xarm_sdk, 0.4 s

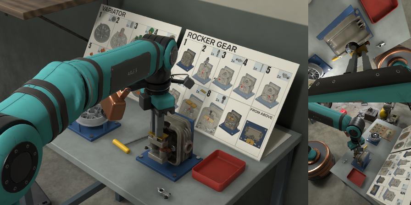R 733 175 135, 0 0 -100, -41 -91 0, 15. Camera -2 -428 756, 67 56 -49, 64 -77 0
arm.set_servo_cartesian([733.2, 175.2, 135.5, 179.8, 0.0, -24.1])
arm.set_gripper_position(119)

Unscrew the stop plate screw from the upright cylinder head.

arm.set_servo_cartesian([732.9, 175.1, 135.5, 180.0, 0.0, -86.3])
